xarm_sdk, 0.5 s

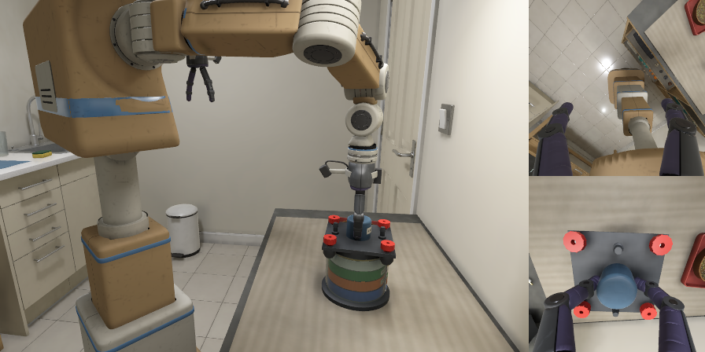R 347 -496 171, 0 0 -100, 84 54 0, 44, tips 0 -30 146, 0 30 146. L 327 117 444, 0 0 -100, 0 -100 0, 126, tips 0 75 146, 0 -74 147. Base. Camera -247 -875 467, 63 73 -25, 76 -65 -2
right.set_servo_cartesian([347.4, -495.9, 170.9, 179.9, 0.0, 123.0])
right.set_gripper_position(293)
right.move_thumb(0.0, -30.3, 145.6)
right.move_index(0.0, 29.8, 146.2)
left.set_servo_cartesian([327.0, 117.1, 443.8, -180.0, 0.2, 0.1])
left.set_gripper_position(850)
left.move_thumb(0.0, 74.6, 146.0)
left.move_index(0.0, -74.0, 146.6)
base.move(0.0, 0.0, 0.0)

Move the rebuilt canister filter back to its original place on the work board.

right.set_servo_cartesian([349.1, -501.0, 181.1, 179.9, 0.1, 123.0])
right.set_gripper_position(192)
right.move_thumb(0.0, 13.5, 123.0)
right.move_index(0.0, -28.2, 108.2)
left.set_servo_cartesian([327.5, 116.7, 443.6, -180.0, 0.2, 0.0])
